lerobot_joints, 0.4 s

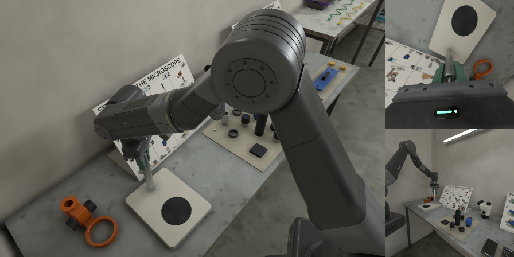R joints 4 46 73 0 62 167, 621 -108 951, 0 0 -100, -14 99 0, 24. Torso joints 472. Base. Camera 313 274 1564, 25 -65 -72, -94 -33 -3
{"j1.pos": 4.4, "j2.pos": 45.7, "j3.pos": 72.5, "j4.pos": -0.1, "j5.pos": 61.9, "j6.pos": 167.4, "grip.pos": 22, "t1.pos": 472.4, "forward.pos": 0.0, "left.pos": 0.0, "turn_left.pos": 0.0}

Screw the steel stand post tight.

{"j1.pos": 4.4, "j2.pos": 45.7, "j3.pos": 72.5, "j4.pos": -0.1, "j5.pos": 61.9, "j6.pos": 168.1, "grip.pos": 34, "t1.pos": 472.4, "forward.pos": -0.1, "left.pos": 0.0, "turn_left.pos": 0.0}
